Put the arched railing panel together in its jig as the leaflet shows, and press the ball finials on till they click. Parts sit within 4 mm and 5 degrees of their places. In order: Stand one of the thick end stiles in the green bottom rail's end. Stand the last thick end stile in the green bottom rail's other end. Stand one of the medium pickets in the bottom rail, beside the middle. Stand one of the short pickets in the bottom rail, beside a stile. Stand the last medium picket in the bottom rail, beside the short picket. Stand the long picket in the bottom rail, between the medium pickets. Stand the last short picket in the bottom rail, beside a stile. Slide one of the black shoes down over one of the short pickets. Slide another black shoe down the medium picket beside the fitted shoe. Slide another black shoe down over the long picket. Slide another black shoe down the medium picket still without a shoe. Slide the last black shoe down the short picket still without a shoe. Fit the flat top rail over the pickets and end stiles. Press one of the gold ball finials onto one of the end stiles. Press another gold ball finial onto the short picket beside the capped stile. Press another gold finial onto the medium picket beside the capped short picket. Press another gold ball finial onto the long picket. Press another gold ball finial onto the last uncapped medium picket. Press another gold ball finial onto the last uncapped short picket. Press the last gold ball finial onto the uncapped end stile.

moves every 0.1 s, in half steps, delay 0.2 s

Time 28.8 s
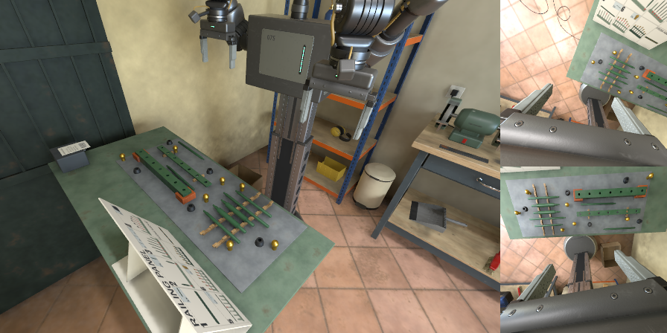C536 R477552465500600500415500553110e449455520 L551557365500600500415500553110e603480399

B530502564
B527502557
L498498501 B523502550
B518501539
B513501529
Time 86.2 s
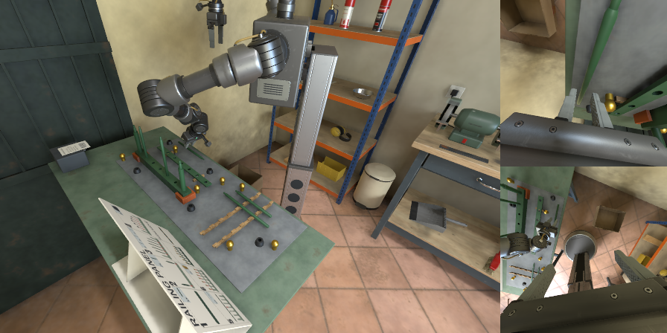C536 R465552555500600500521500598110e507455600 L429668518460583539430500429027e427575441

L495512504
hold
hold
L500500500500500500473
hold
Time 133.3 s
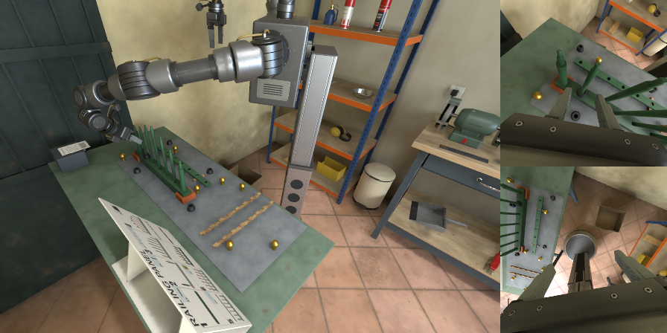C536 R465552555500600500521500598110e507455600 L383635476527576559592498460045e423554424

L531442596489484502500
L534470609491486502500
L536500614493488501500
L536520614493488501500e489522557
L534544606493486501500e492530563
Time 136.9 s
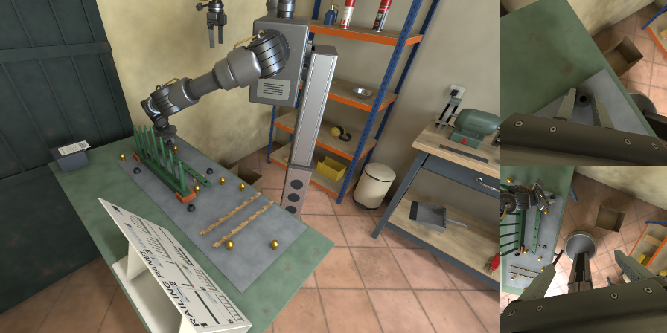C536 R465552555500600500521500598110e507455600 L400673533499590544600500501030e432582457

hold
L500480497e490484485
L499456493e482472470
L498424483500504500500e473456454
L502406475500508500500e469444447
L502392466499516498500e469434447
L501388459497522500500e472428450
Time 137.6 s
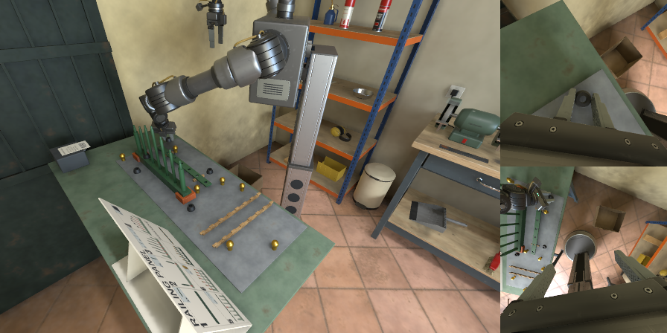C536 R465552555500600500521500598110e507455600 L399666531499590544600500501030e429577452

L500388452497528500500e475424453
L502388448497530500500e479420452
L503394439496532498500
L502400432497534500500
L500410421499534498500
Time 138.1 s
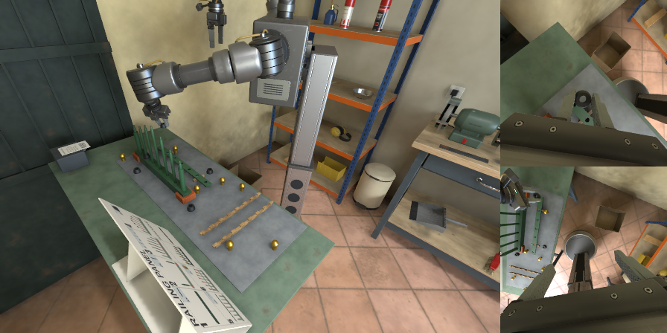C536 R465552555500600500521500598110e507455600 L400639521506591542599501483030e423560439

L500418409499536498500
L500428399500536497500
L500436394500536497500e508436440
L500446391502536496500e510428441
L500452391503536497500e515428447
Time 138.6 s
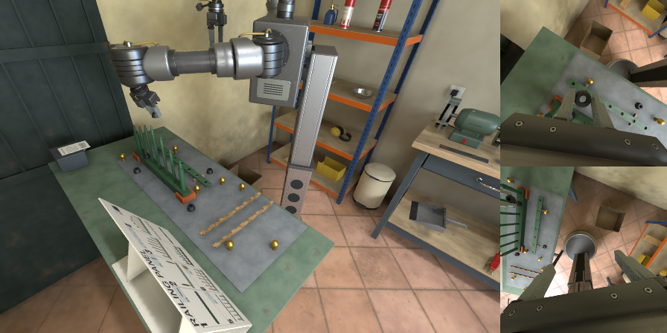C536 R465552555500600500521500598110e507455600 L400619503516591538591501459030e422544425

L498462398503532497500e515436460
L497476412503528497500e512454468
L498502443502518499500
L499520474
L500520494
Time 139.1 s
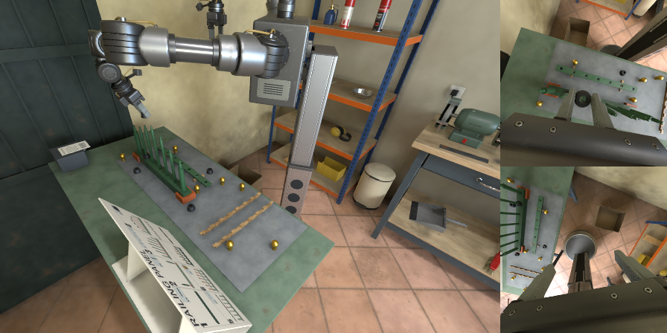C536 R465552555500600500521500598110e507455600 L399607476529590533575500433030e425529413

L500510500
hold
hold
hold
L500502500
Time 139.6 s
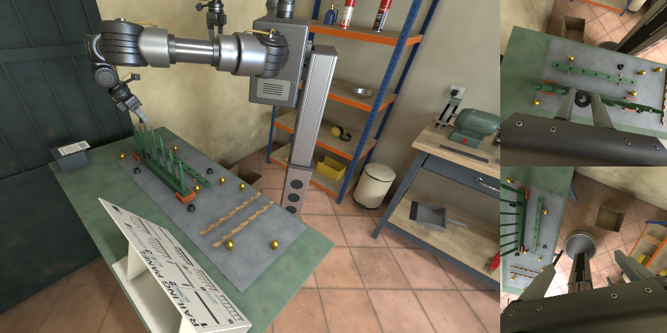C536 R465552555500600500521500598110e507455600 L399611473531590532572500431030e425530412

L500506500
L498510501
L501512502
L501512502
L500512500
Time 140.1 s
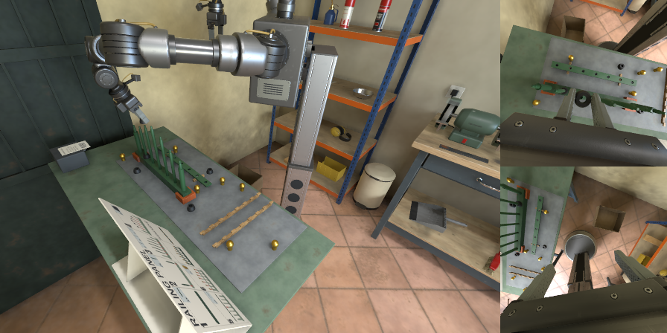C536 R465552555500600500521500598110e507455600 L399611472530590532572500431030e425530413

L500512500
L500512500
L500512500
L500512500
L500512500
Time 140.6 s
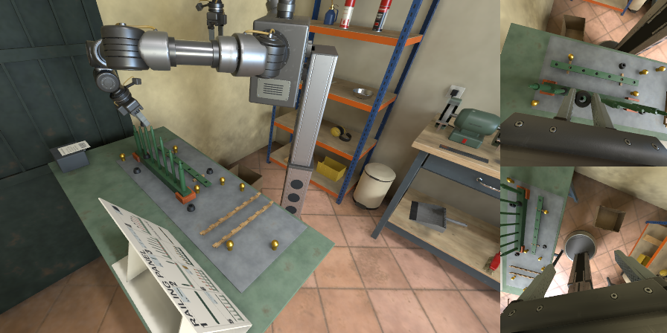C536 R465552555500600500521500598110e507455600 L399615473530590532572500431030e425532413

L500512500
L500512500
L501512502
L501512502
L500510500
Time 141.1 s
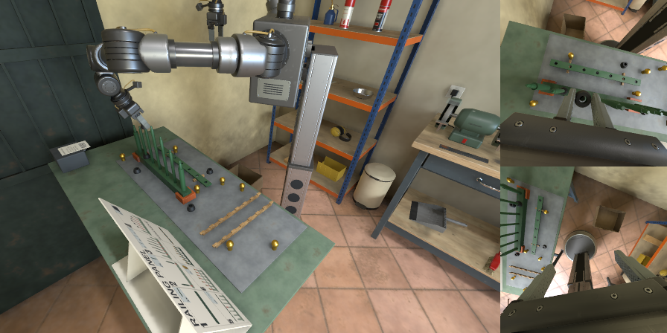C536 R465552555500600500521500598110e507455600 L399618473530590532572500431030e425534413

L500506500
hold
hold
hold
L502514499503500497500
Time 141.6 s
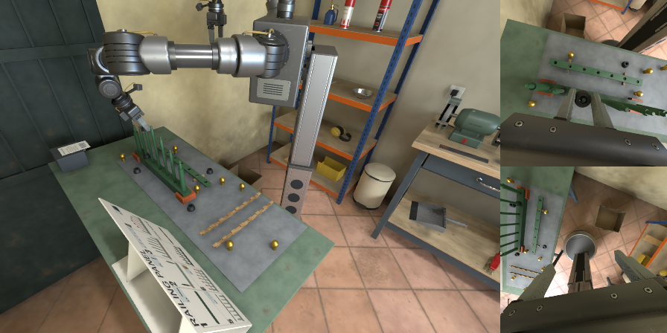C536 R465552555500600500521500598110e507455600 L399620473530590532572500431030e424536414

L500532500508500493500
L500554500512500487500
L499568498514500485500
L500584497514500488500
L500590500508500493500
L502592499503500497500
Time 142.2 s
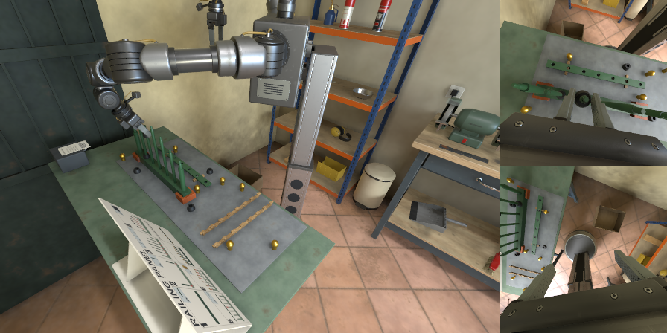C536 R465552555500600500521500598110e507455600 L399629473537585538572500431029e424543417

L500588500
L500582500
L500572500
L500560500
L500548500
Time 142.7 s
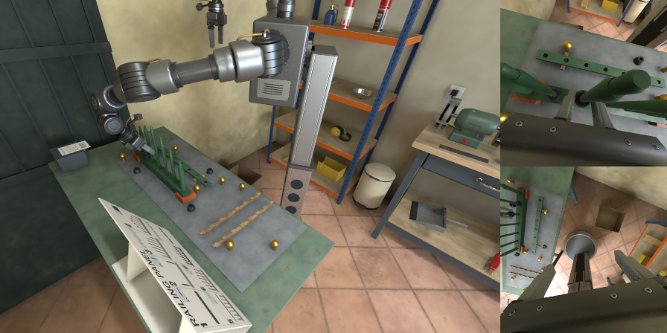C536 R465552555500600500521500598110e507455600 L399651472540582541572500430029e424558426

L500536500
L500526500500500500515
L500512500
hold
hold
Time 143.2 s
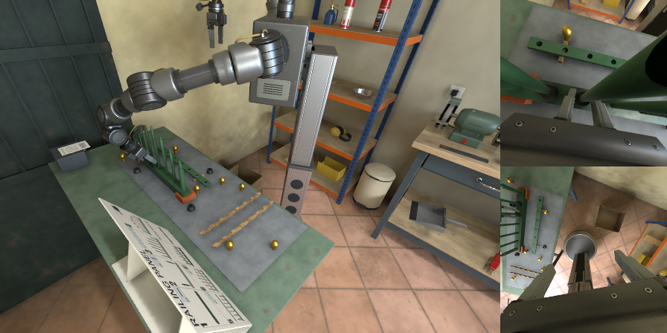C536 R465552555500600500521500598110e507455600 L399662472540582541572500430029e425566433

hold
hold
L500500500
hold
hold
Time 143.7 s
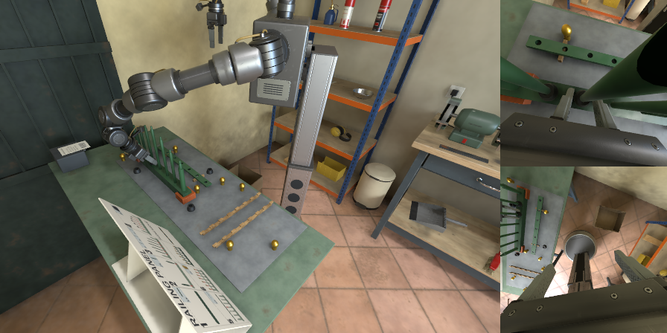C536 R465552555500600500521500598110e507455600 L399663472540582541572500430043e425567433

hold
L493486492
L484470485500498500500
L470452475496490501500
L462450472491478502503
L456460474488464505500
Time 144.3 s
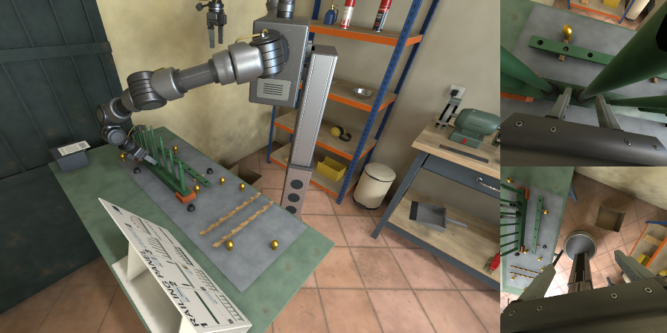C536 R465552555500600500521500598110e507455600 L398660471539582541572500431044e424565432

L459480480487452506500
L461496489487446506500
L464502492488444505500
L463506495493444504500
L466510495495446504500e523514451
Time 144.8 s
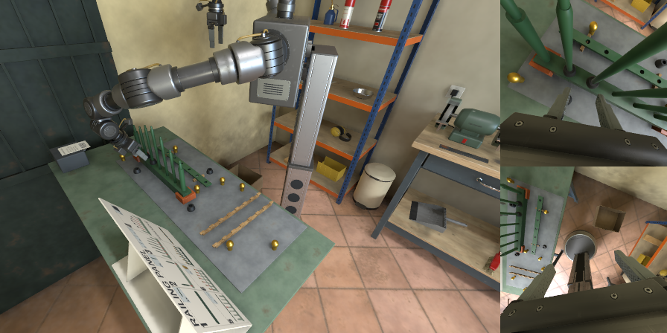C536 R465552555500600500521500598110e507455600 L389653466526587543588497452047e425560420

L470516497498452504500
L476522500498460504500
L486528502500474503500
L494530505
L500522503
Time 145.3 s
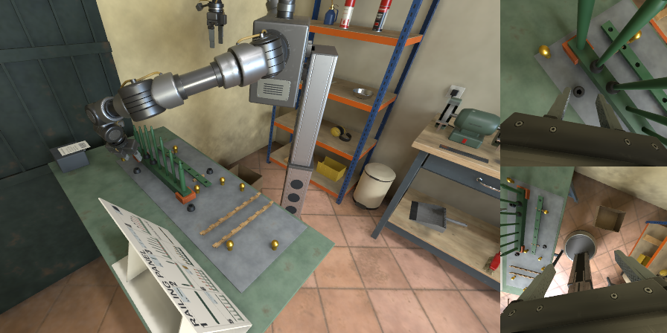C536 R465552555500600500521500598110e507455600 L381656465502590544600499497047e430565410

L500510503
hold
hold
hold
L501510502
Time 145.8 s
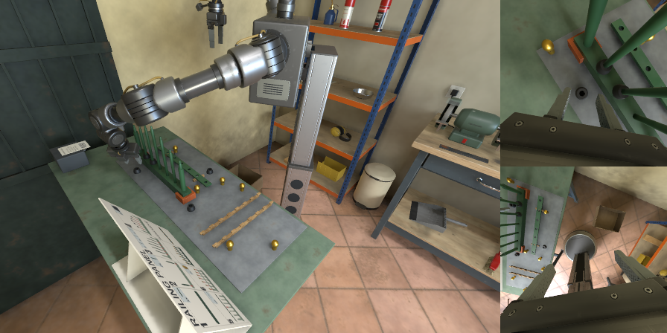C536 R465552555500600500521500598110e507455600 L380660466499590544600500502047e430568411

L501524504
L501538507
L501544507
L500542506
L500536506
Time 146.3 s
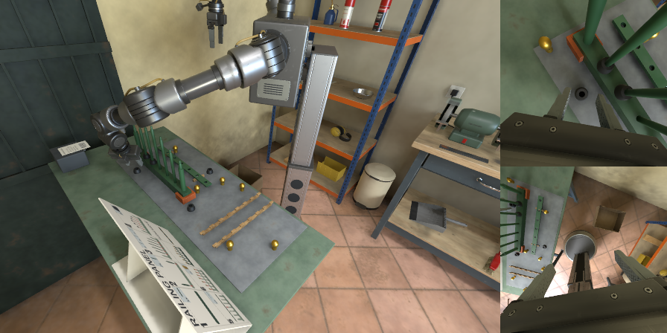C536 R465552555500600500521500598110e507455600 L380664466500590544600500502047e430570414

L498526504
L500520503
L501512502
hold
hold
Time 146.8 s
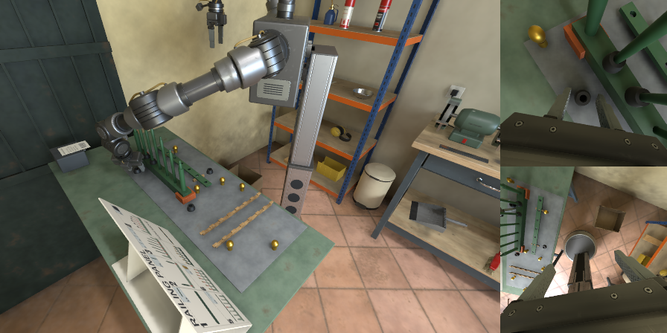C536 R465552555500600500521500598110e507455600 L380672467499590544600500502047e431575420

L500500500500500500460
L500500500500500500460
L500500500500500500460
hold
L500500500500500500467
hold
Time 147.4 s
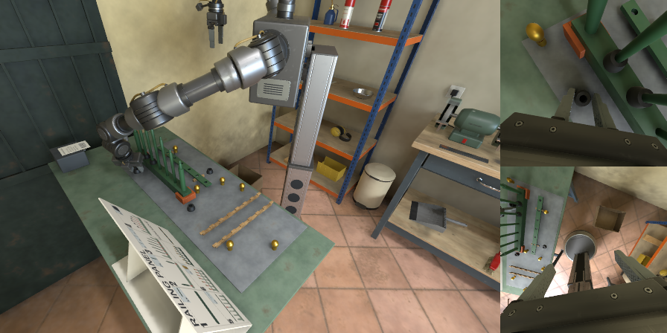C536 R465552555500600500521500598110e507455600 L380673467499590544600500502030e431576420

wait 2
L500478497
L502456493
L505424490498506501500
L515406490498514501500
L523388490497522500500
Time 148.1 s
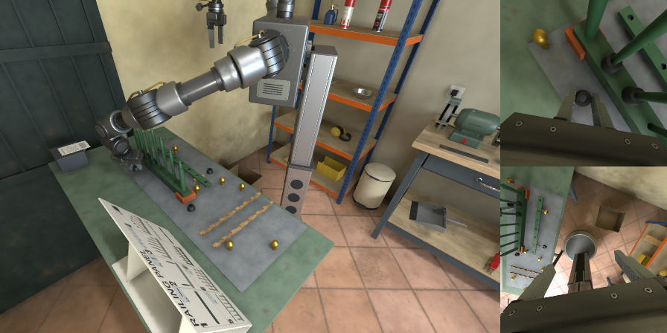C536 R465552555500600500521500598110e507455600 L380668467499590544600500502029e431573417

L533382492497528500500e492418454
L537382494497534500500
L540384494497536500500
L543382494497538497500
L544382493497540497500
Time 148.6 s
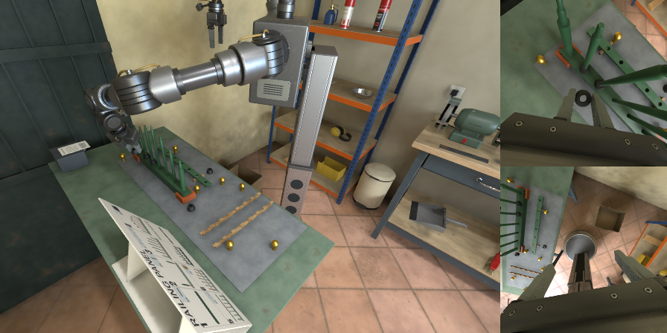C536 R465552555500600500521500598110e507455600 L387641465507591541598501481029e430557405

L546384495500540497500
L547384493502542499500e501416489
L551386495503542497500e505400493
L557396495502542496500e509390498
L566432493502536496500e513422494
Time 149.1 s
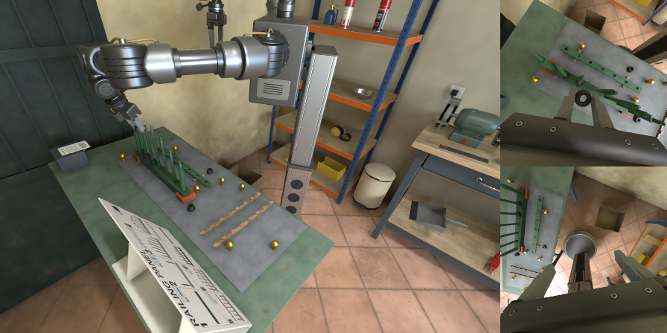C536 R465552555500600500521500598110e507455600 L397613463520591536587501450029e430539400

L566470493502530496500e514462485
L547508493503518497500e508498488
L520526496503508497500
L502524499
L498512501
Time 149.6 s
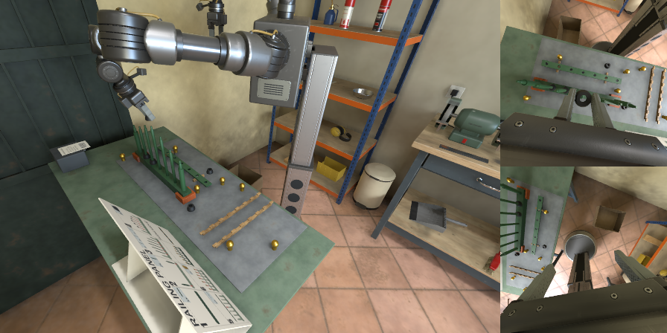C536 R465552555500600500521500598110e507455600 L411603462530590532572500431029e433524397

hold
hold
hold
hold
L499500498
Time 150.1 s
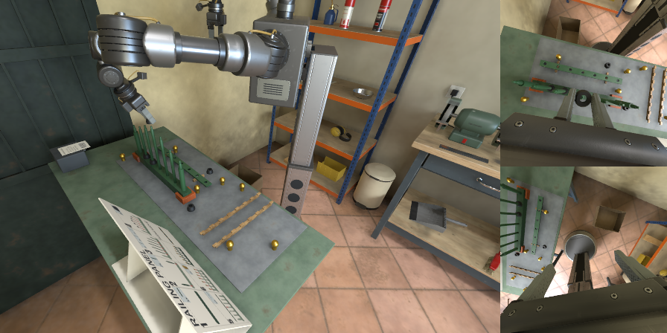C536 R465552555500600500521500598110e507455600 L411606462531589532572500431029e432525397

L497506500
L498510501
L498512501
L500510500
L502512499
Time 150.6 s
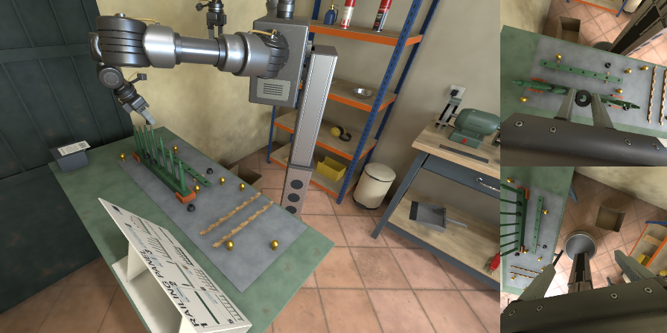C536 R465552555500600500521500598110e507455600 L410607462531589532572500431029e432526397

L502512499
L500514500
L498512501
L501512502
L501512502
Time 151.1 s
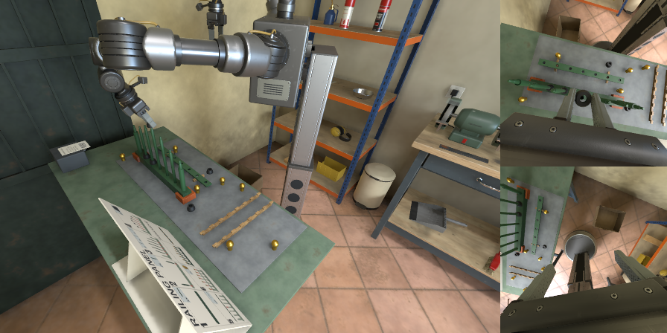C536 R465552555500600500521500598110e507455600 L410610462531589532572500431029e432528398

L502512499
L500512500
L500512500
L500512500
L500512500
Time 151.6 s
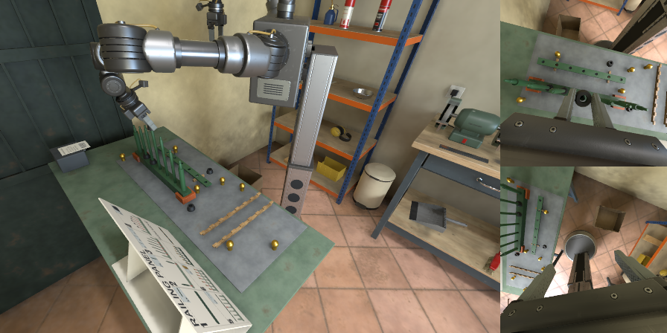C536 R465552555500600500521500598110e507455600 L410613462531589532572500431029e432530398

hold
hold
hold
L500516500503500497500
L500536500508500493500
L500562497511500488500
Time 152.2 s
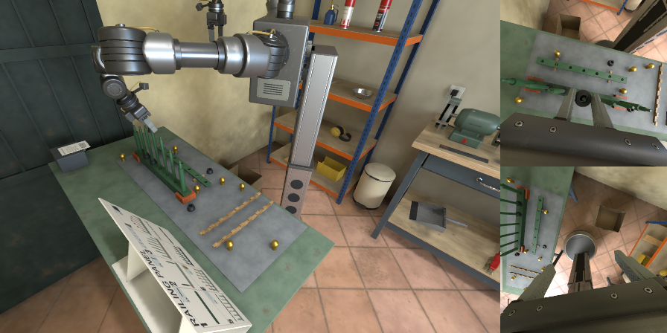C536 R465552555500600500521500598110e507455600 L410615462531589532572500431029e431531398

L499578498514500485500
L499594498512500489500
L500600500
L500602500e491558526
L501598502500500500500e494554532
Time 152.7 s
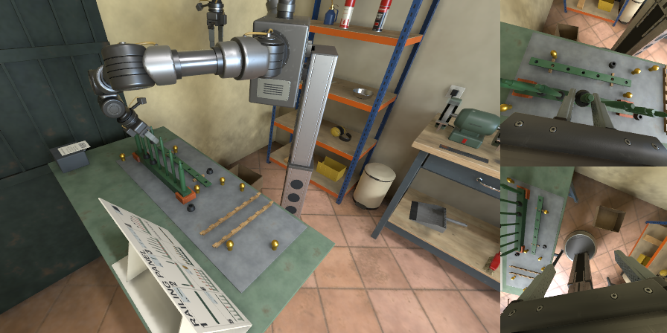C536 R465552555500600500521500598110e507455600 L410630462539583540572500430029e429542401

L500590500
L500580500
L500566500
L500556500
L500540500
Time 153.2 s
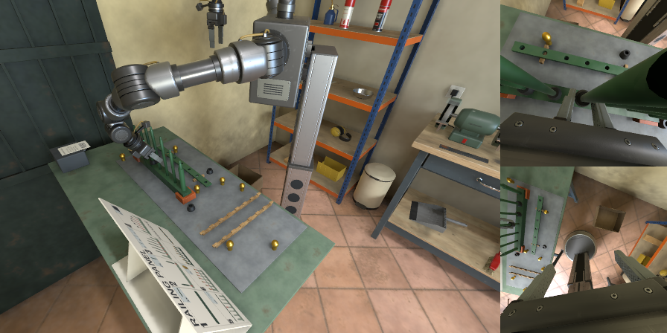C536 R465552555500600500521500598110e507455600 L410651462540583540572500430029e428556409

L502530499500500500515
L500514500
L500506500
hold
hold
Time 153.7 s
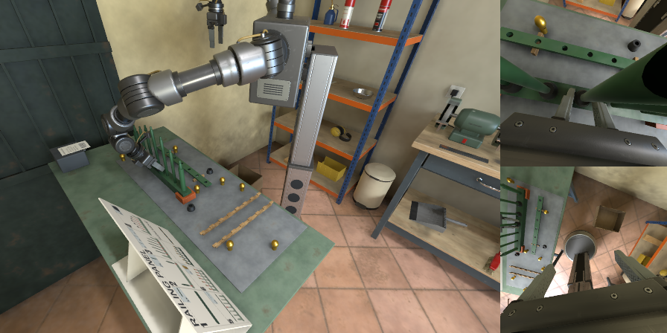C536 R465552555500600500521500598110e507455600 L410663461540582540572500430040e428563413

hold
hold
L493482492
L484462485
L477432477498498501500
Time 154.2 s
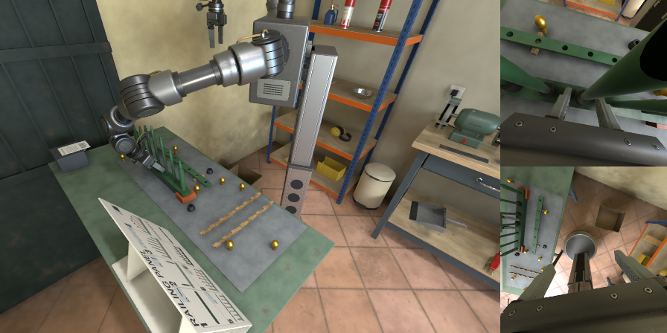C536 R465552555500600500521500598110e507455600 L410663461540583540572500430044e428563413

L477412477498496501500
L480392480497492503500
L487384488496490501500
L495378494496488501500e513422451
L499378498497488500500e516424457
